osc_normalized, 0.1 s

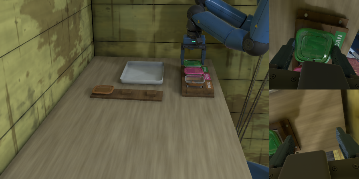R 353 -264 106, 17 -3 -99, -9 -100 1, 94. L 353 -115 62, 0 -12 -99, -100 0 0, 82. Base. Camera 444 1363 520, 11 -92 -38, -99 -12 -1

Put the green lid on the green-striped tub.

[0.000, 0.000, 0.000, 0.000, 0.000, 0.000, -1.00, -0.001, 0.001, -0.002, 0.000, 0.000, 0.000, -0.84, 0.000, 0.000, 0.000]
